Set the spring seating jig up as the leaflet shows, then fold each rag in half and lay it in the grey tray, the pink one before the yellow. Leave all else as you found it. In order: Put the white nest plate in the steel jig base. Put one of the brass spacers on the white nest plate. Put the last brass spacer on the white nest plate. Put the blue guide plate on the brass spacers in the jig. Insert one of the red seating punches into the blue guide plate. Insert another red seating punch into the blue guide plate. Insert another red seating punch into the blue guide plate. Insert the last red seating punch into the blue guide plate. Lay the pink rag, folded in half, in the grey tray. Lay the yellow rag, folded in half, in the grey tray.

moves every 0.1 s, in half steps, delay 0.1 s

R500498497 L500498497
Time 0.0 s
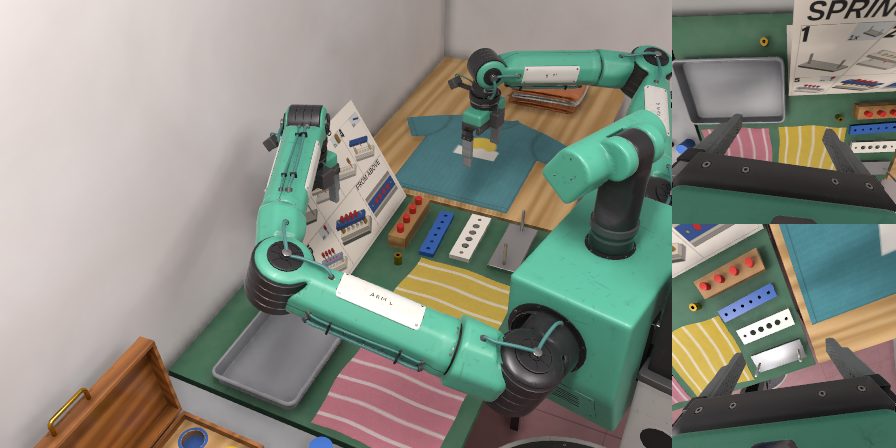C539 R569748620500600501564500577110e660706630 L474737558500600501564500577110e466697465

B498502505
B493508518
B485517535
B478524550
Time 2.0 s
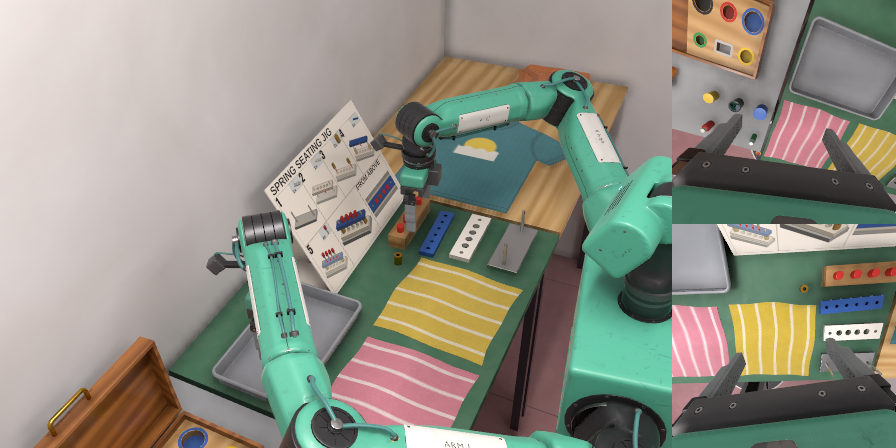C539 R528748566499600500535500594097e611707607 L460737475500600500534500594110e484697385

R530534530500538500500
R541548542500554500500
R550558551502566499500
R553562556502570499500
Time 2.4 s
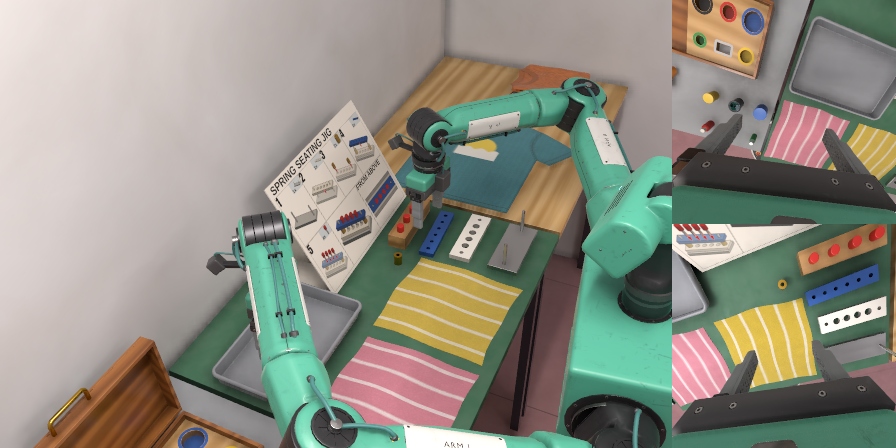C539 R536758575500600500567500574074e622714609 L460737475500600500534500594110e484697385

R554564557502572499500
R556564556500572500500
R555564555500572500500
R555564555502572499500
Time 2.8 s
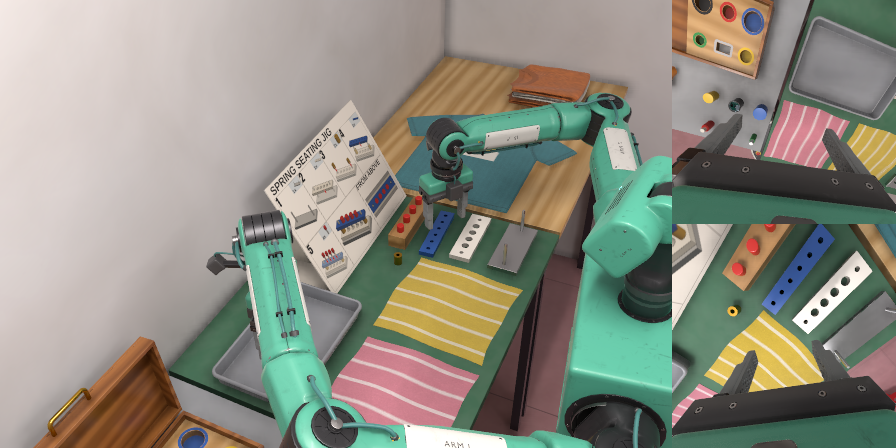C539 R547772587500600500595500530074e638725609 L460737475500600500534500594110e484697385

R553564556502572499500
R553562556500570500500
R552560554500568500500
R546552546502562499500
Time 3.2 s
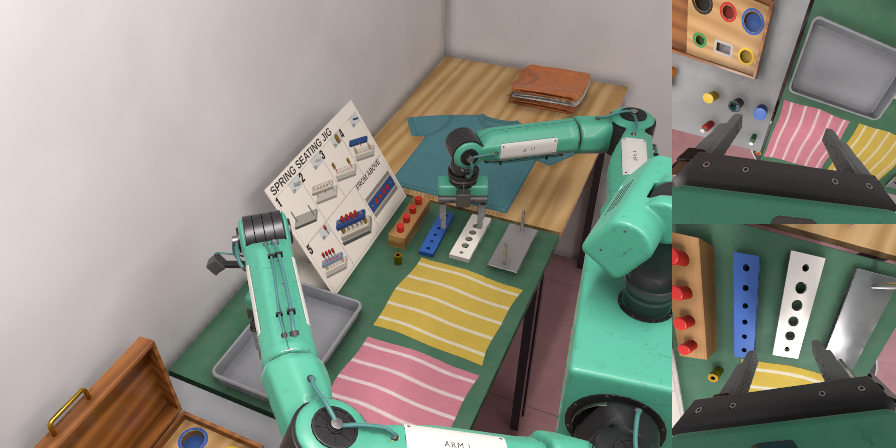C539 R558786600500600499598500478074e651732606 L460737475500600500534500594110e484697385

R534538535502546499500
R522524521502528499500
R511510509501514502500
Re501506497
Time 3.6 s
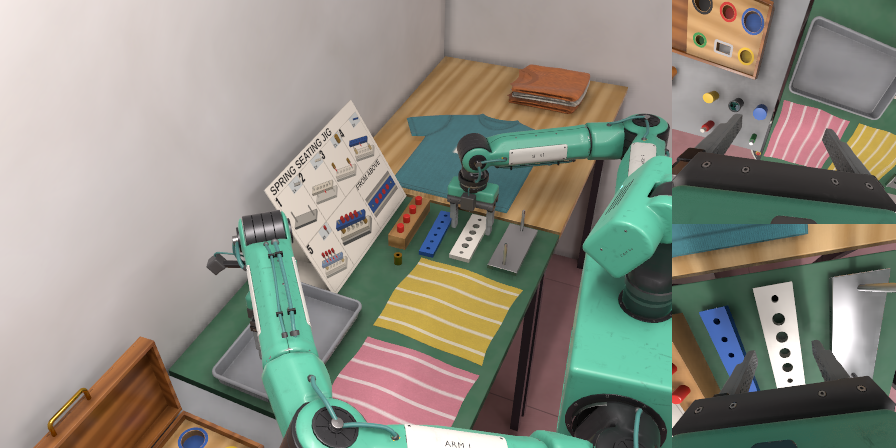C539 R563793605500600500589500455074e656734604 L460737475500600500534500594110e484697385

hold
hold
R498508497502498499500
R497518495
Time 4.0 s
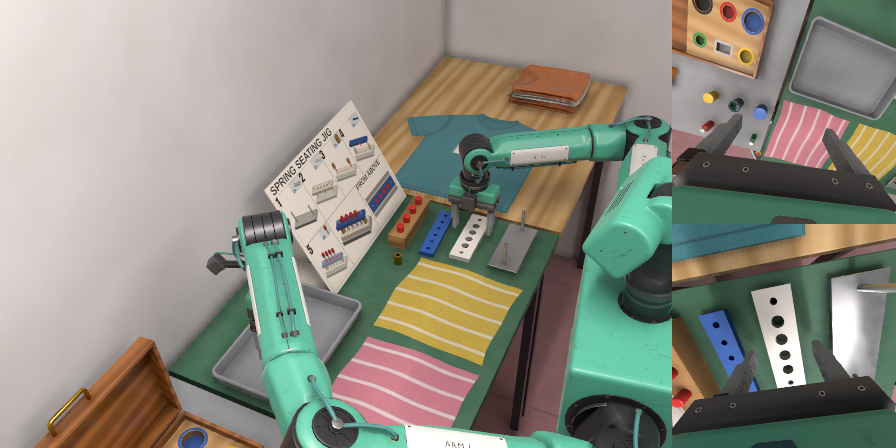C539 R563793605500600500589500455074e656734604 L460737475500600500534500594110e484697385

R497526495500498500500
R499526496500498500500
R502520496
R501512497
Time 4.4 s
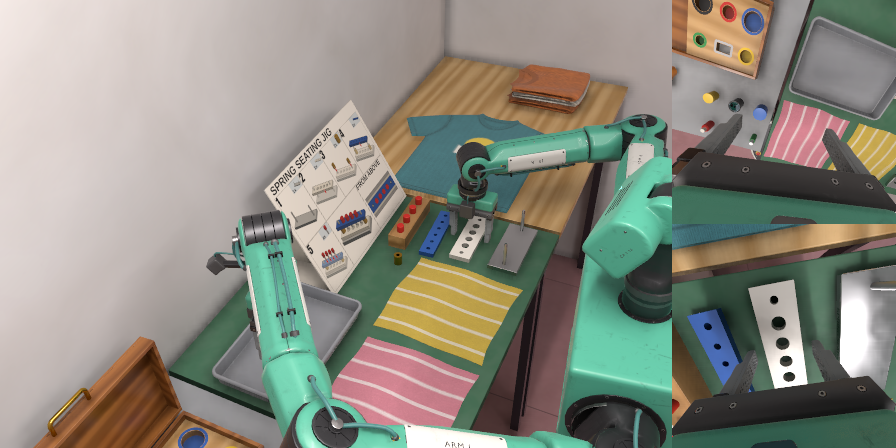C539 R562799605501600500590500456074e655734604 L460737475500600500534500594110e484697385

hold
hold
R502498499500500500460
R502498499500500500460
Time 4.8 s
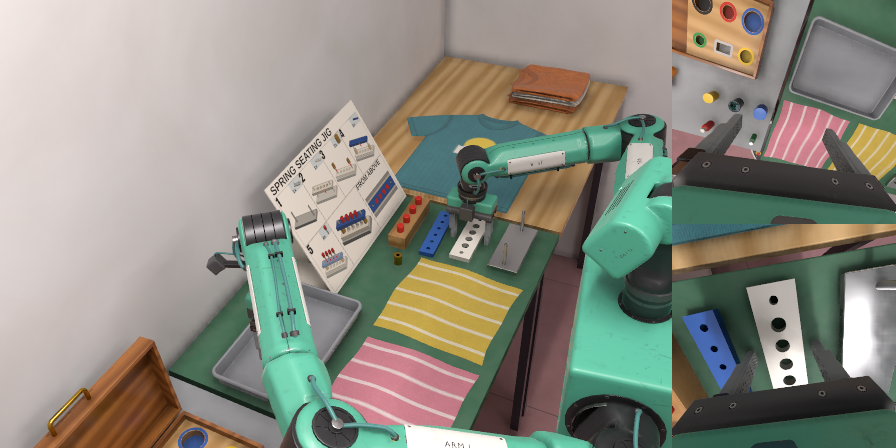C539 R562800605500600500590500456061e655734604 L460737475500600500534500594110e484697385

R502498499500500500460
R501496497500500500490
R501494497500500500490
R501484497500500500490
R503470498
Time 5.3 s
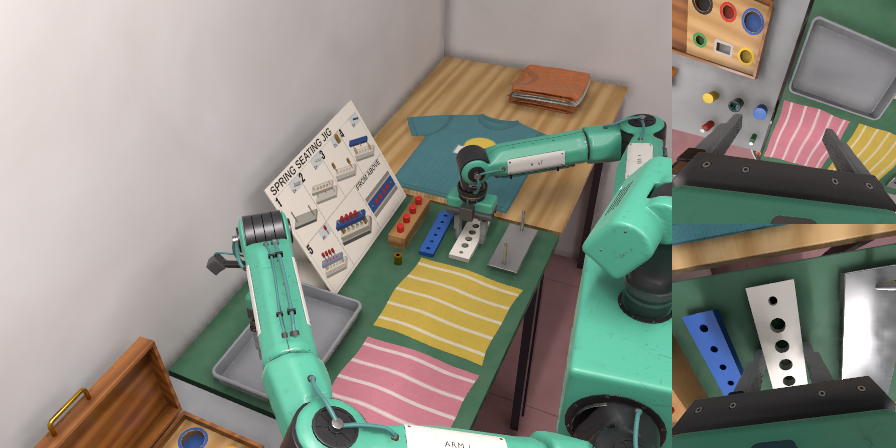C539 R562799605501600500590499456049e655734604 L460737475500600500534500594110e484697385

R502448496
R504428495
R518418488e514510493
R539420478500502500500e530520487
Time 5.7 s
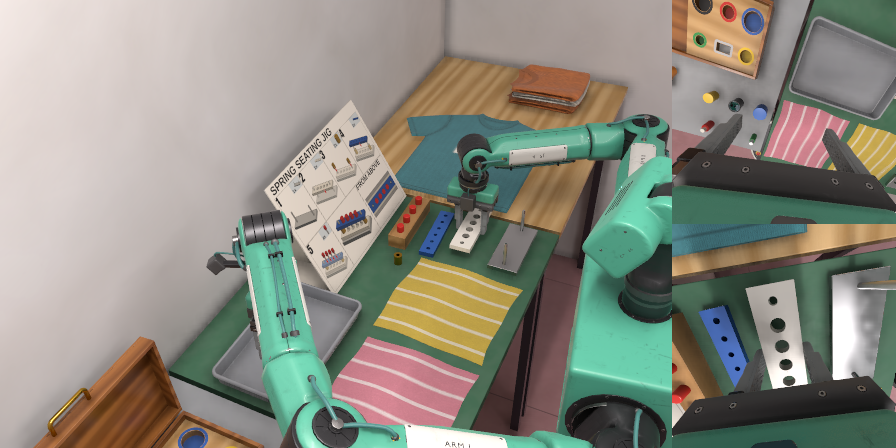C539 R563788604501600500590500456049e657735603 L460737475500600500534500594110e484697385

R553440471e538530481
R559464466500502500500e543526478
R548484472499502498500e538522481
R535494481499502498500
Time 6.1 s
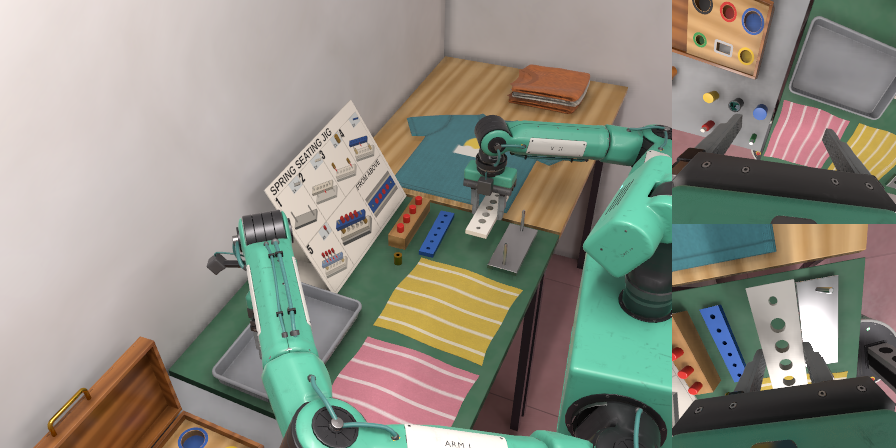C539 R574777599500600501589500455049e666741599 L460737475500600500534500594110e484697385

R515498490
R507500495
hold
hold
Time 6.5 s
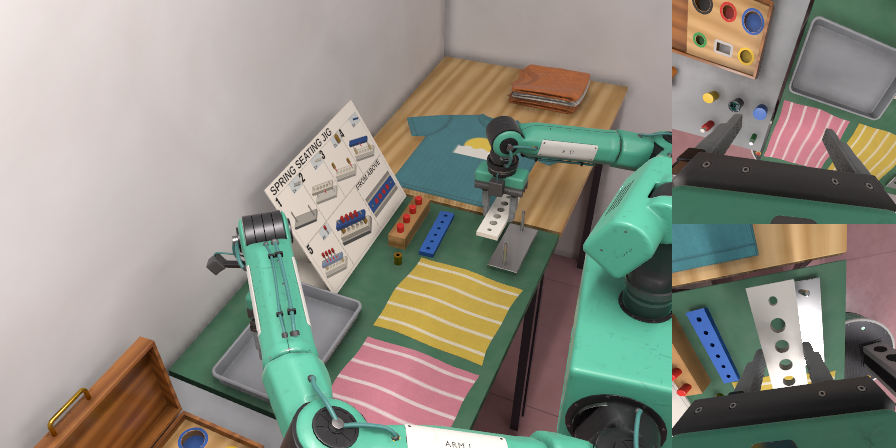C539 R577777597500600500589500454049e668742598 L460737475500600500534500594110e484697385

hold
hold
R501496497
R501494494
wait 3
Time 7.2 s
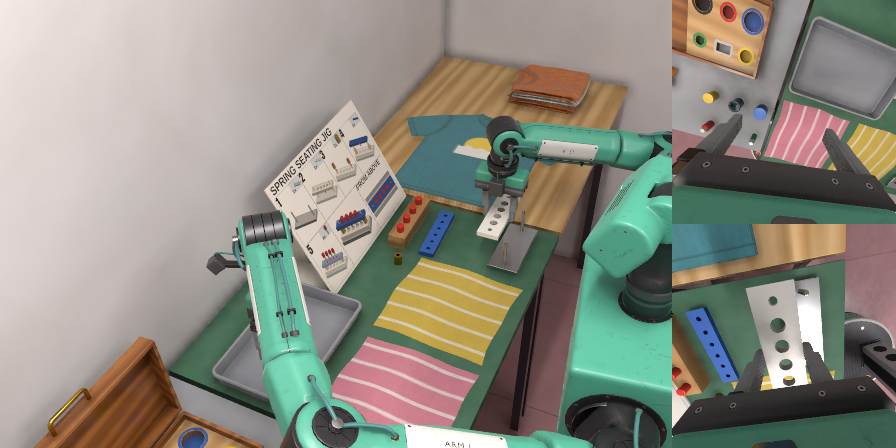C539 R577777597500600500589500454049e668742598 L460737475500600500534500594110e484697385

R513500491
R528502484
R539504478
R542506476500502500500
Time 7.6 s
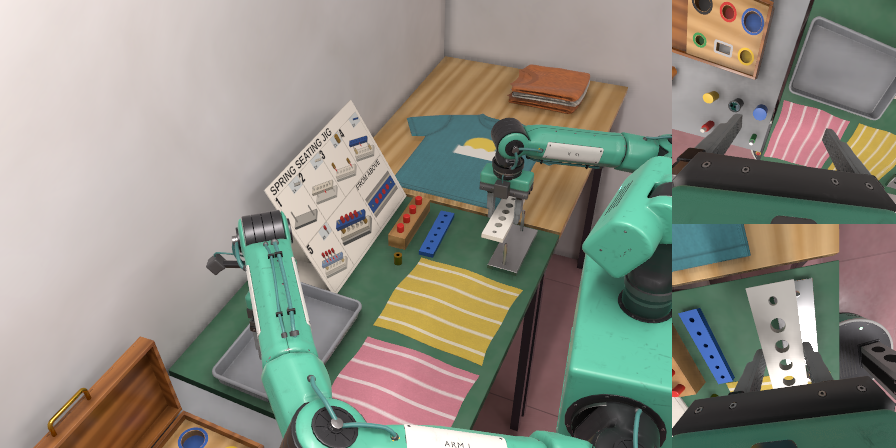C539 R581778595500600500589500454049e670743596 L460737475500600500534500594110e484697385

R531506481
R516506489e513494491
R505506497
R502506499
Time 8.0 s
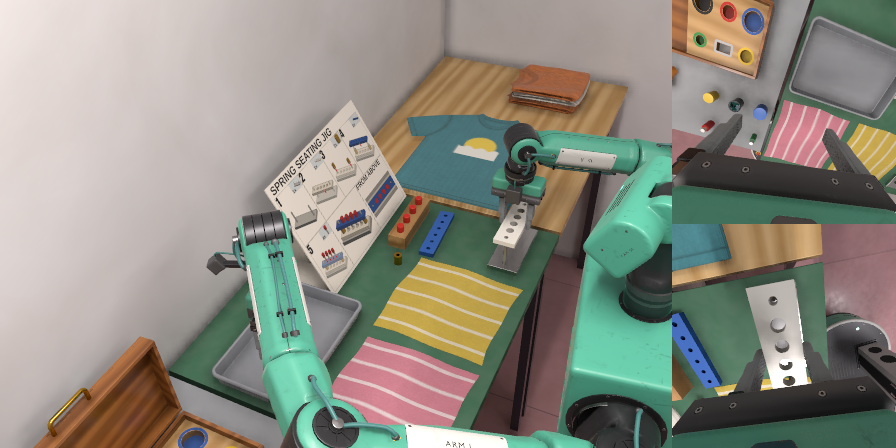C539 R586780592500600500589500453049e677745592 L460737475500600500534500594110e484697385

R501506497
R502508496
R503512498
R502520499
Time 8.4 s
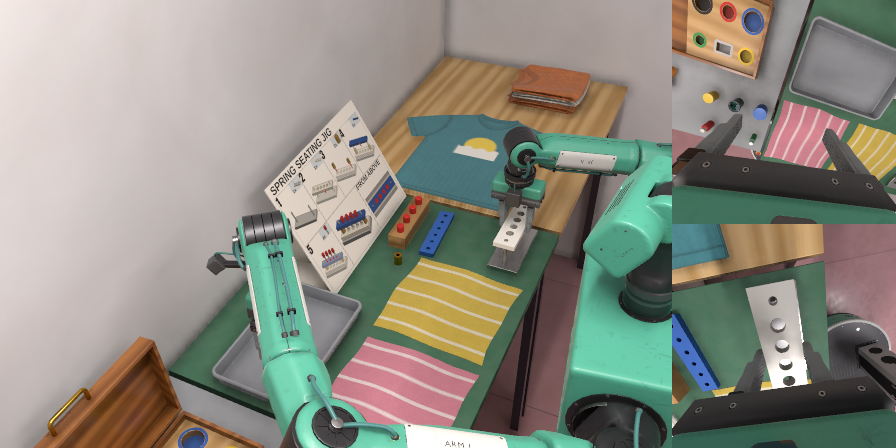C539 R586782592500600500589500454049e677745591 L460737475500600500534500594110e484697385

R501532497
R501544497
R502548499
R502544499e503504498
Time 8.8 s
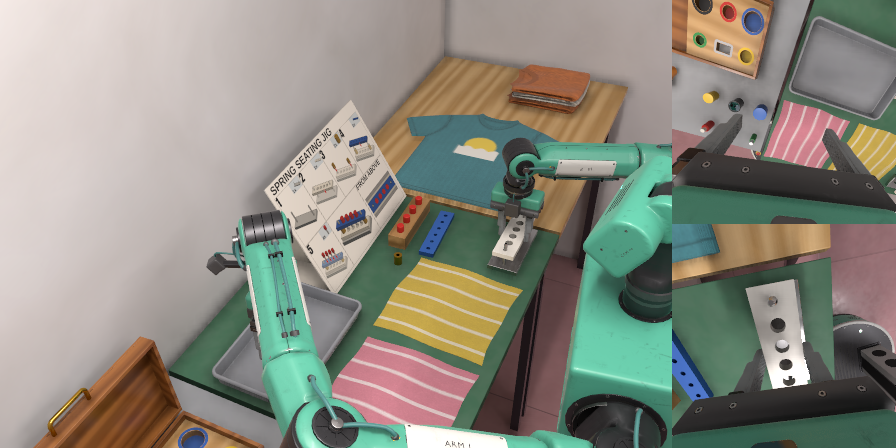C539 R586791592501600500589499454049e679744591 L460737475500600500534500594110e484697385

R502530499
R501516497
R501506497
hold
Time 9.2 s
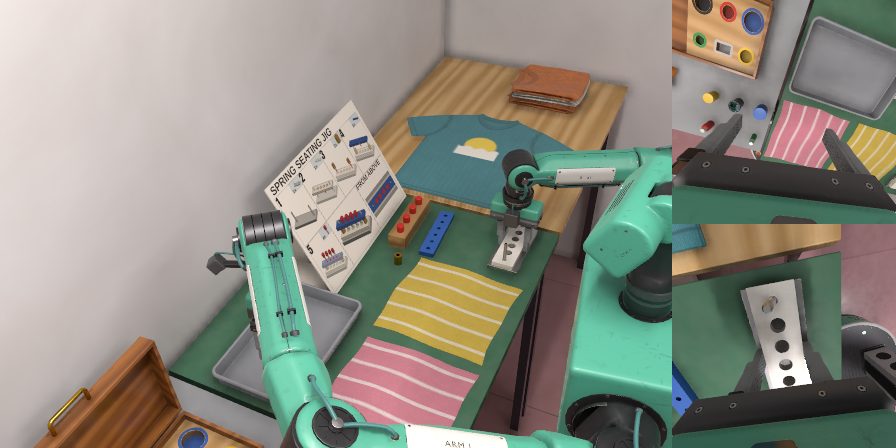C539 R586796592500600500589500453049e679744590 L460737475500600500534500594110e484697385

hold
R502498499500500500518
hold
hold
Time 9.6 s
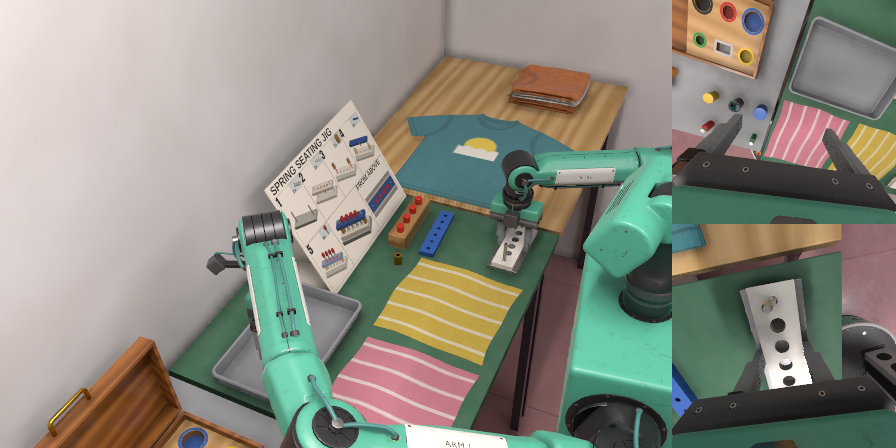C539 R586796592500600500589500453062e679744590 L460737475500600500534500594110e484697385

R501498497
R501496497
R501484497
R501468497500500500474
R496444498
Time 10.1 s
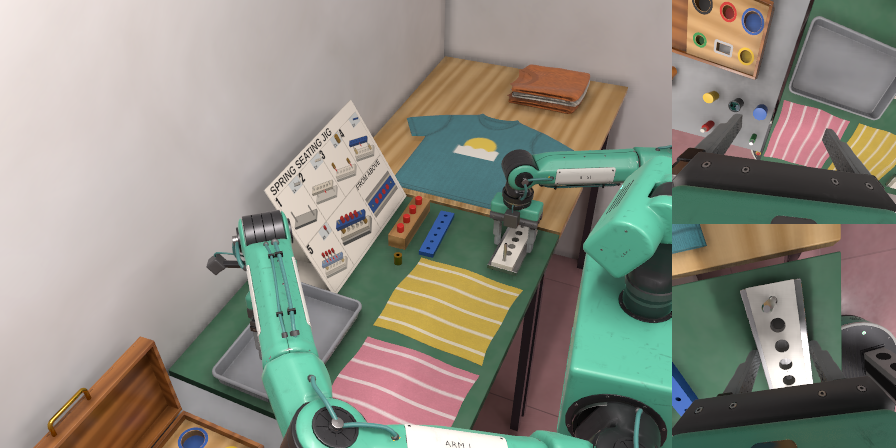C539 R586794592500600500588500453067e679744590 L460737475500600500534500594110e484697385

R486430497
R454448493e447480539
R419480492e415466556
R399500491
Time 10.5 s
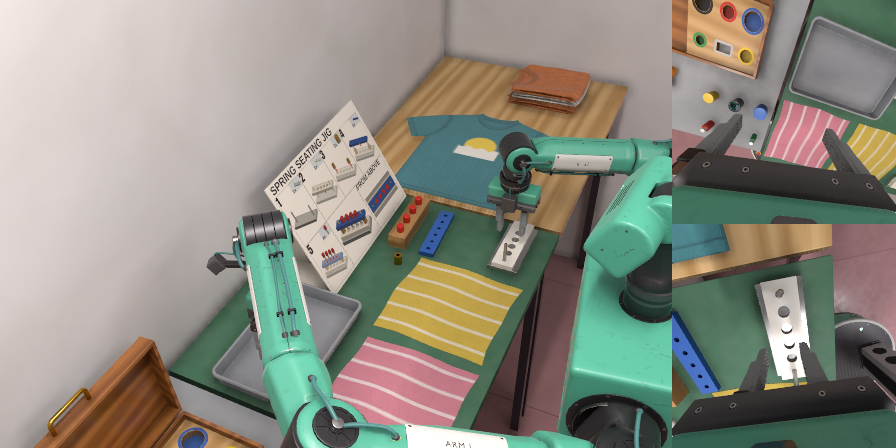C539 R579784591500600500589500453041e668740598 L460737474500600500534500594110e484697385

R397506491
R398508490
R398508490501500502500
R397508488
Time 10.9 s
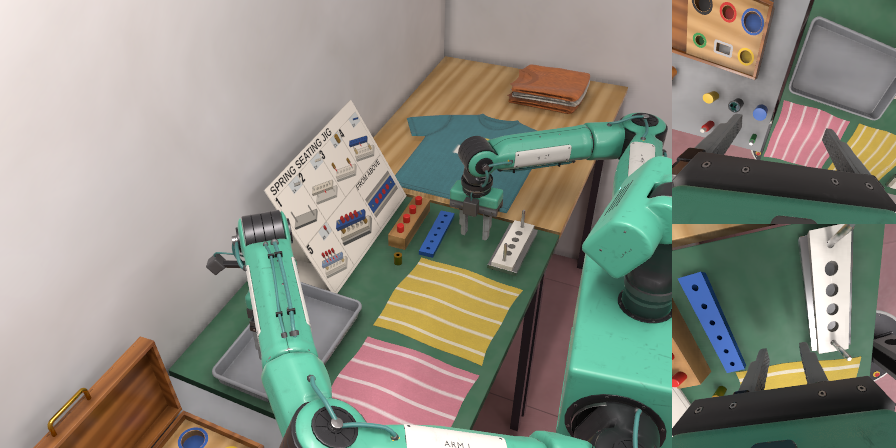C539 R557785590501600500589499453041e645730607 L460737475500600500534500594110e484697385

R396508489e387456519
R398506490
R398504490
R406508490
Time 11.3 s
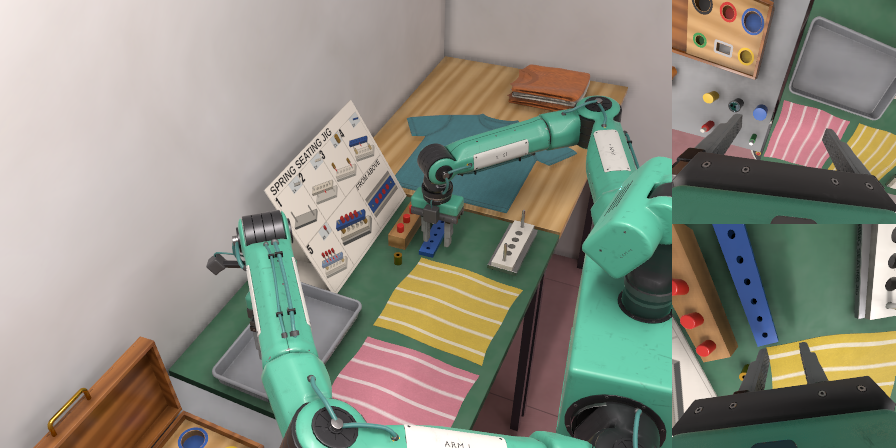C539 R535787588501600500589499453041e622722610 L460737475500600500534500594110e484697385

R414506491
R438504494
R461500496
R483498497
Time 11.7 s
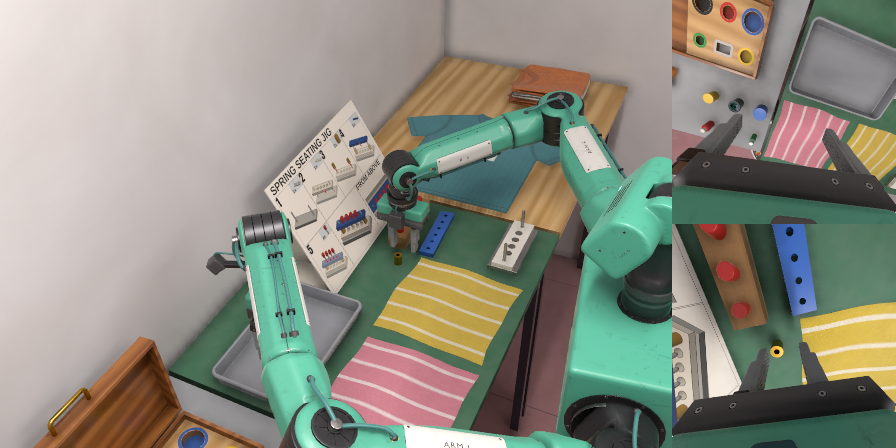C539 R519789587501600500589499453041e607720609 L460737475500600500534500594110e484697385

R496498498
hold
hold
R499510496
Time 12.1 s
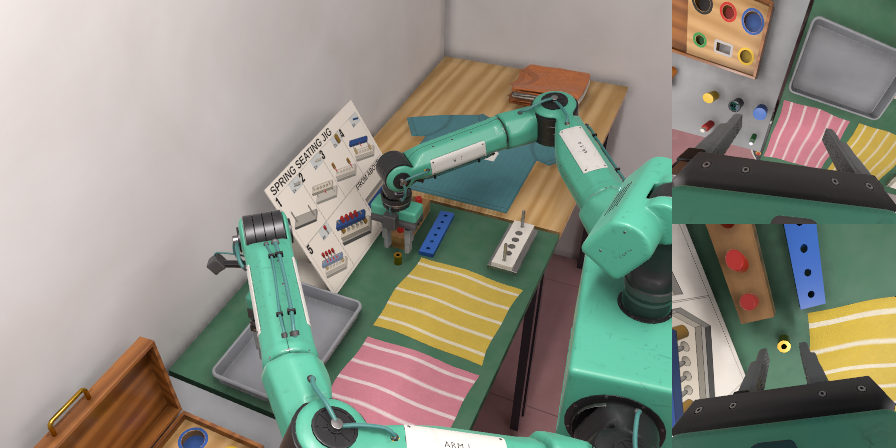C539 R517789586501600500589499454041e607720609 L460737475500600500534500594110e484697385

R498522494
R499534496
R501534497501500502500
R502526499
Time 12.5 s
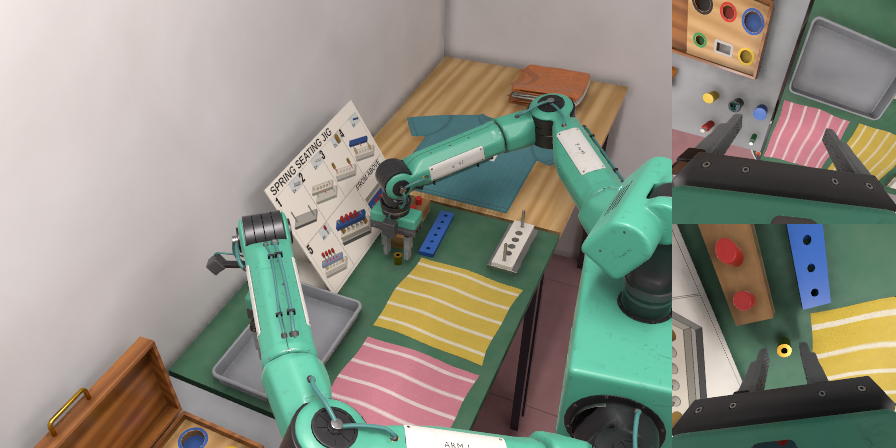C539 R517796586500600500589500454041e605722609 L460737475500600500534500594110e484697385

R503514498e492498498
R502506499
R501500497
hold
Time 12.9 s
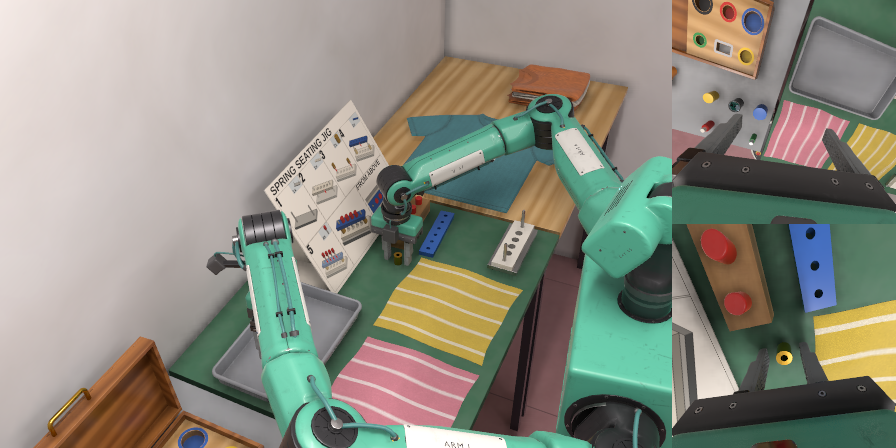C539 R517798586500600500589500454041e605722609 L460737475500600500534500594110e484697385

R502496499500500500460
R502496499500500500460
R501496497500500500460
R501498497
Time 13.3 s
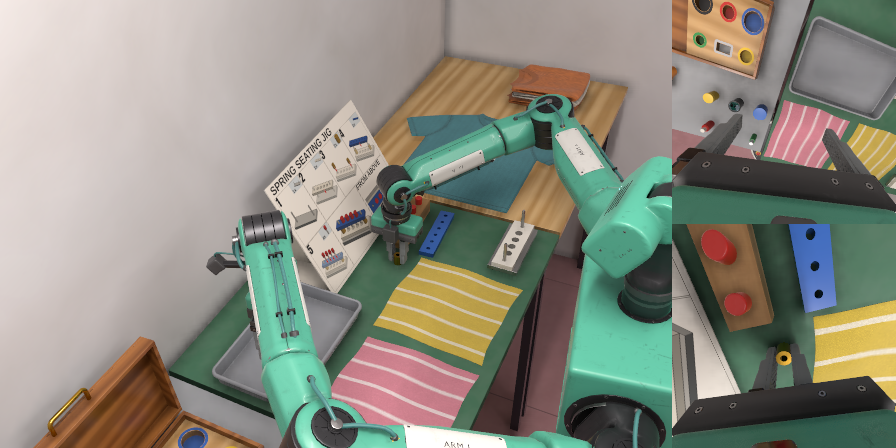C539 R517798586500600500589500454018e605722609 L460737475500600500534500594110e484697385

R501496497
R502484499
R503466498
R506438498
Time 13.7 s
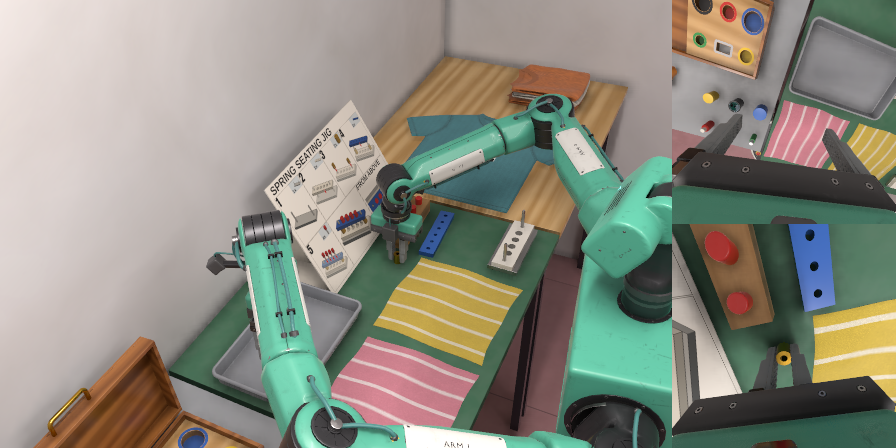C539 R517795586500600500589500454018e606721609 L460737475500600500534500594110e484697385

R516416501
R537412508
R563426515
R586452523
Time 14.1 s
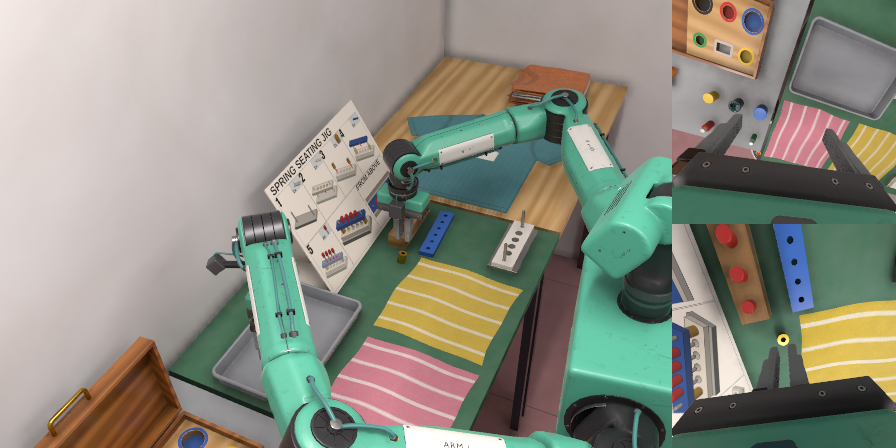C539 R524778588500600500589500454000e616719610 L460737475500600500534500594110e484697385

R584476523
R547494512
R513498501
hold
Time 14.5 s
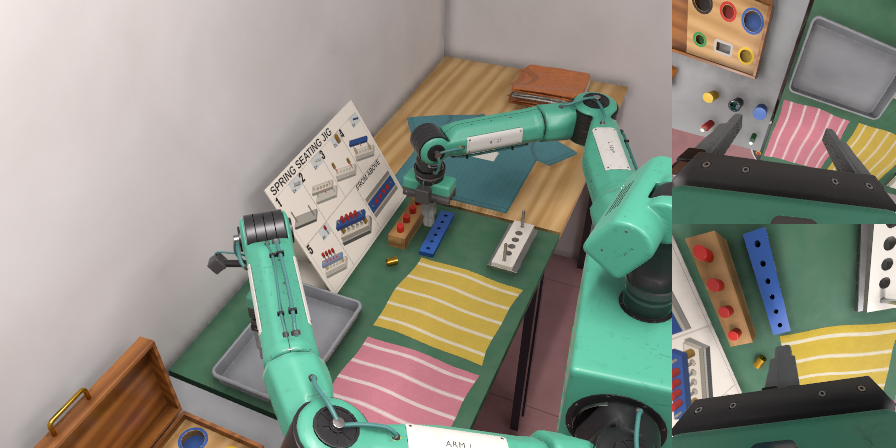C539 R535776591500600500589500454000e627722610 L460737475500600500534500594110e484697385

R501498497498502501540
R498502497495508503540
R488508494490516507536
R475518488482528512500
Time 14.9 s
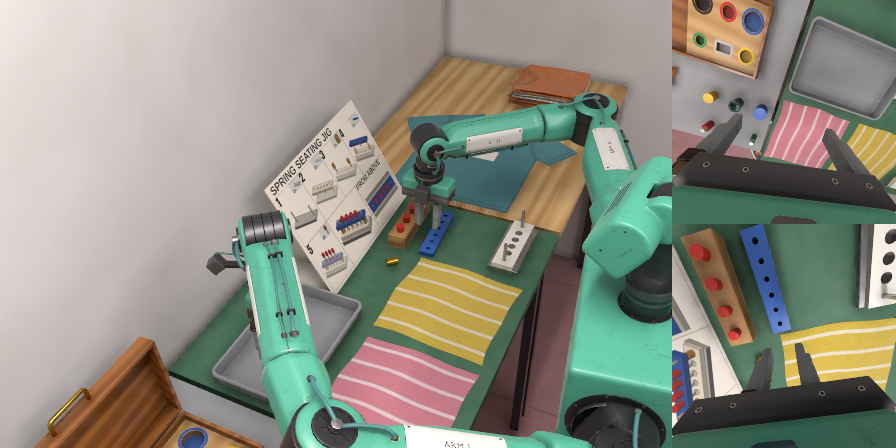C539 R534777591497600496586500448044e627722610 L460737475500600500534500594110e484697385

R464524483476538519500
R459528482473546524500
R454528483472548529500
R451530485474552533500
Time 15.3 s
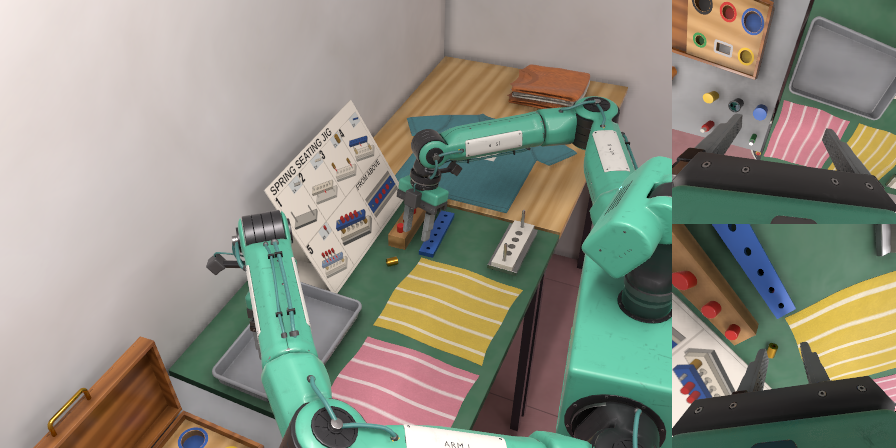C539 R525783588477595481565500424044e630726610 L460737475500600500534500594110e484697385

R452528487478550535500
R454526490482548534500
R460522491487542533500
R471516493491530526500
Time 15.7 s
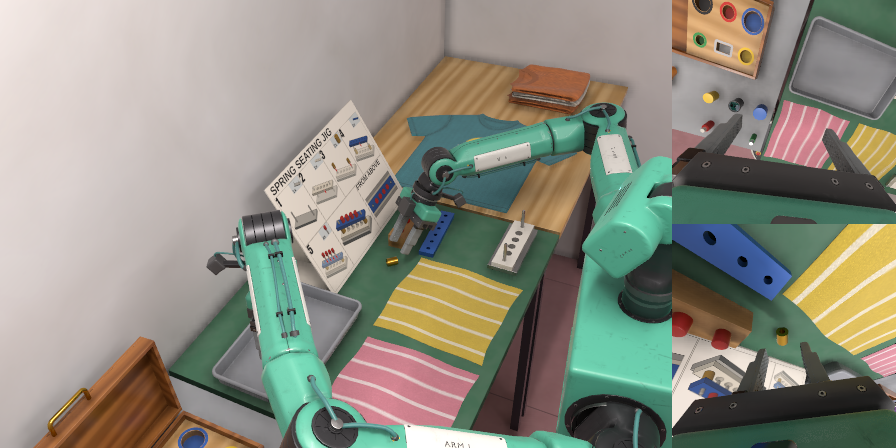C539 R515789586449583480535500406044e635729609 L460737475500600500534500594110e484697385

R484510494494520516500
R492502496498510508500
hold
hold
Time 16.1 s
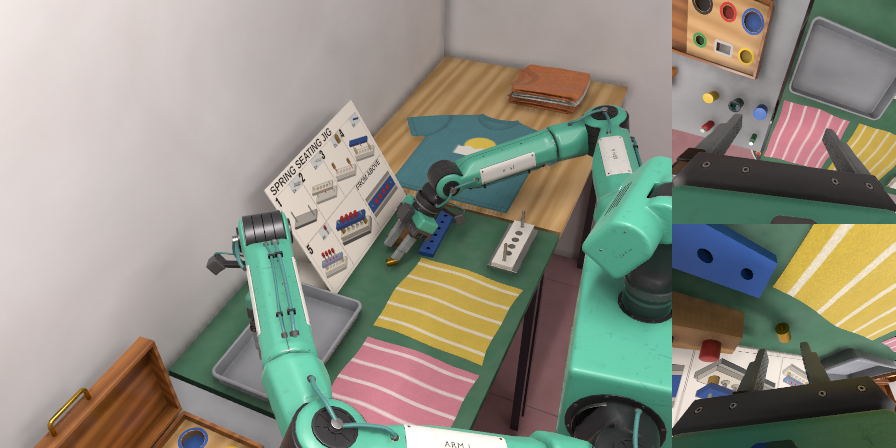C539 R513790585441579483527500404044e636730609 L460737475500600500534500594110e484697385

R501498497501500502490
R501502497499500506500
R501506497496498512500
R499510496494498523500
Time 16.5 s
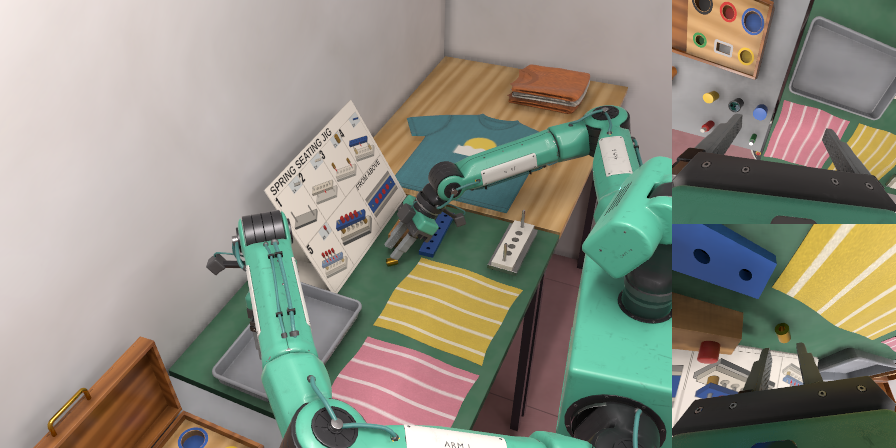C539 R513791585438576482527500404034e638731609 L460737475500600500534500594110e484697385

R498516494493498529500
R501520494494498526500
R502524496495500518500
R501520497497500509500
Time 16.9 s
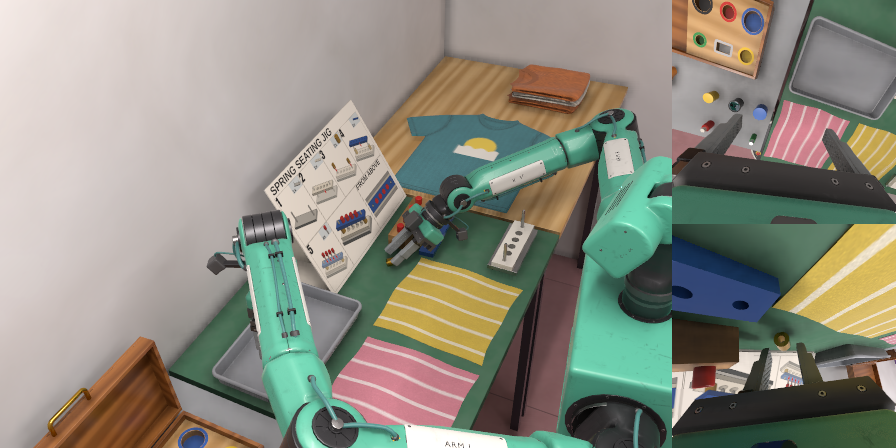C539 R512795584425563478528500404034e642732608 L460737475500600500534500594110e484697385

R501514497499500503466
R501508497
hold
hold
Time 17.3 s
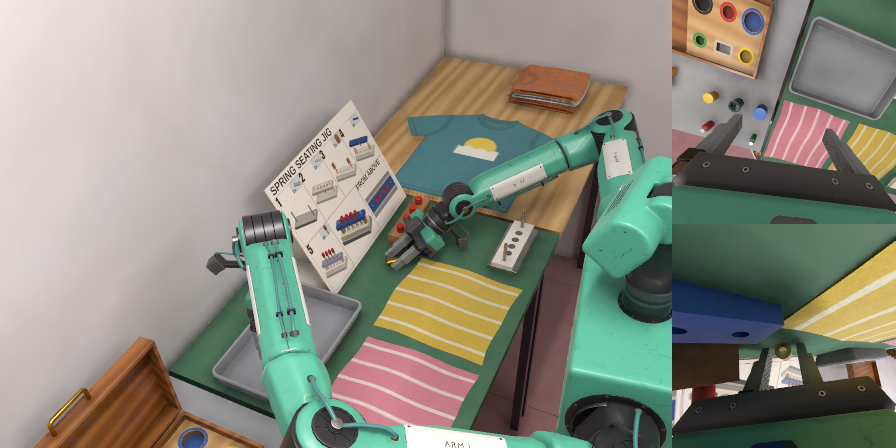C539 R512798584424562478528500404034e641733608 L460737475500600500534500594110e484697385

hold
hold
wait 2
R500496500
R500484500
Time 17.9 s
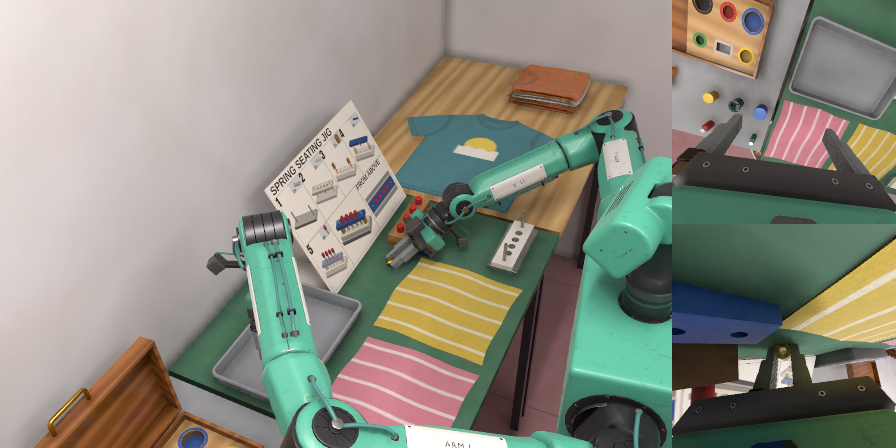C539 R512798584425562478528500404018e641733608 L460737475500600500534500594110e484697385

R499466498
R501436497
R505414497
R519406499502496492500
